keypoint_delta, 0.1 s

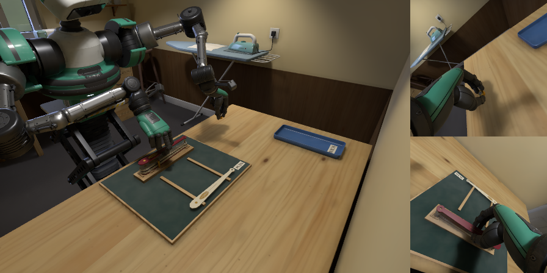R -145 437 633, 0 100 0, 77 0 -64, 17, tips 15 28 125, 24 59 125, 6 60 125, -10 41 62, -21 39 56. L 59 421 855, 1 100 1, -51 2 -86, 11, tips 15 -33 124, 23 -59 126, 6 -59 125, -10 -41 61, -21 -40 56. Base. Camera 508, 0 52 85, 100 1 0

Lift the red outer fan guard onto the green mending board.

R512500491511501489489501508t500504499i500498499m500498499r500500500l500500500 L500500500506500509494500491t500497499i500502499m500501500r500500500l501500500 B500500500
